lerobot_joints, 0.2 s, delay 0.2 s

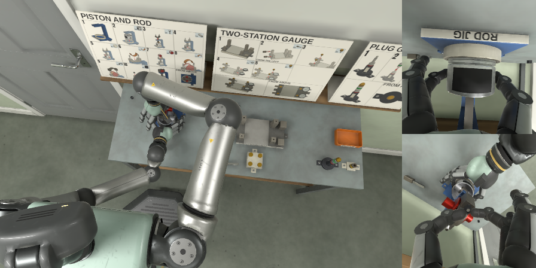R joints 103 16 -111 93 -72 11 31, 535 -55 220, 1 0 -100, -71 70 0, 7, tips 0 -14 129, 23 80 144, 0 10 131, -23 81 144. L joints 10 -3 -61 81 56 -35 -84, 567 -60 55, 87 -2 -49, 2 100 1, 77, tips 0 52 145, 23 -78 145, 0 -43 144, -23 -77 145. Torso joints 848. Base. Camera 160 -266 1307, 27 3 -96, 11 -99 0
{"right_j1.pos": 103.1, "right_j2.pos": 15.5, "right_j3.pos": -111.2, "right_j4.pos": 92.8, "right_j5.pos": -71.5, "right_j6.pos": 11.4, "right_j7.pos": 31.5, "right_grip.pos": 5, "right_thumb_x.pos": 0.0, "right_thumb_y.pos": -14.2, "right_thumb_z.pos": 129.2, "right_index_x.pos": 23.0, "right_index_y.pos": 79.9, "right_index_z.pos": 144.2, "right_middle_x.pos": 0.0, "right_middle_y.pos": 10.3, "right_middle_z.pos": 130.6, "right_ring_x.pos": -23.0, "right_ring_y.pos": 80.7, "right_ring_z.pos": 143.8, "left_j1.pos": 9.7, "left_j2.pos": -2.7, "left_j3.pos": -61.1, "left_j4.pos": 81.0, "left_j5.pos": 56.1, "left_j6.pos": -34.6, "left_j7.pos": -84.0, "left_grip.pos": 61, "left_thumb_x.pos": 0.0, "left_thumb_y.pos": 51.8, "left_thumb_z.pos": 144.7, "left_index_x.pos": 23.0, "left_index_y.pos": -77.5, "left_index_z.pos": 145.1, "left_middle_x.pos": 0.0, "left_middle_y.pos": -42.9, "left_middle_z.pos": 144.4, "left_ring_x.pos": -23.0, "left_ring_y.pos": -77.3, "left_ring_z.pos": 145.0, "t1.pos": 848.3, "forward.pos": 0.0, "left.pos": 0.0, "turn_left.pos": 0.0}

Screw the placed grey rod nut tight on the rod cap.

{"right_j1.pos": 102.7, "right_j2.pos": 15.7, "right_j3.pos": -110.8, "right_j4.pos": 92.4, "right_j5.pos": -71.8, "right_j6.pos": 11.3, "right_j7.pos": 82.5, "right_grip.pos": 0, "right_thumb_x.pos": 0.0, "right_thumb_y.pos": -7.2, "right_thumb_z.pos": 125.1, "right_index_x.pos": 23.0, "right_index_y.pos": 78.4, "right_index_z.pos": 144.9, "right_middle_x.pos": 0.0, "right_middle_y.pos": 0.4, "right_middle_z.pos": 125.5, "right_ring_x.pos": -23.0, "right_ring_y.pos": 77.7, "right_ring_z.pos": 144.8, "left_j1.pos": 9.7, "left_j2.pos": -2.7, "left_j3.pos": -61.1, "left_j4.pos": 81.0, "left_j5.pos": 56.2, "left_j6.pos": -34.6, "left_j7.pos": -84.1, "left_grip.pos": 49, "left_thumb_x.pos": 0.0, "left_thumb_y.pos": 36.9, "left_thumb_z.pos": 144.5, "left_index_x.pos": 23.0, "left_index_y.pos": -78.1, "left_index_z.pos": 145.3, "left_middle_x.pos": 0.0, "left_middle_y.pos": -22.1, "left_middle_z.pos": 140.6, "left_ring_x.pos": -23.0, "left_ring_y.pos": -77.4, "left_ring_z.pos": 144.9, "t1.pos": 848.3, "forward.pos": 0.0, "left.pos": 0.1, "turn_left.pos": 0.0}
